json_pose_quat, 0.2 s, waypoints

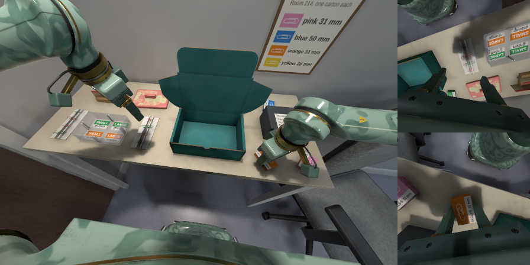R 406 -196 16, 0 0 -100, -49 87 0, 42. L 451 246 150, 13 -8 -99, 50 86 0, 80. Base. Camera 204 9 434, 56 7 -83, 12 -99 0
{"right": {"position": [0.406, -0.196, 0.016], "rotation": [0.002, -0.255, 0.967, 0.000], "gripper": 0.042}, "left": {"position": [0.451, 0.246, 0.150], "rotation": [0.074, 0.261, 0.962, -0.020], "gripper": 0.080}, "base": [0.000, 0.000, 0.000]}

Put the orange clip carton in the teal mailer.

{"right": {"position": [0.406, -0.196, 0.019], "gripper": 0.039}, "left": {"position": [0.451, 0.246, 0.149]}}
